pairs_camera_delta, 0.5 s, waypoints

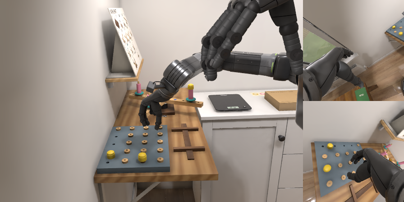R -1 84 920, 1 95 30, -71 -21 67, 38, tips 15 20 124, 24 73 125, 6 73 126, -10 40 66, -22 39 59. L 140 -46 350, 5 94 34, 100 -2 -10, 96, tips 15 12 123, 21 -106 124, 4 -106 125, -13 -107 122, -28 -104 102. Base. Camera 526, -5 -94 -34

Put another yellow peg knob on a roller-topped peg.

R: position x=-33 y=+71 z=-47 rotation rx=-0.2 ry=-0.1 rz=+0.3 thumb thumb_x=+0 thumb_y=+0 thumb_z=+0 index index_x=+0 index_y=+0 index_z=+0 middle middle_x=+0 middle_y=+0 middle_z=+0 ring ring_x=+0 ring_y=+0 ring_z=+0 little little_x=+0 little_y=+0 little_z=+0 | L: position x=+0 y=+0 z=+0 rotation rx=+0.1 ry=+0.0 rz=+0.0 | base forward=+0 left=+0 turn_left=+0.0
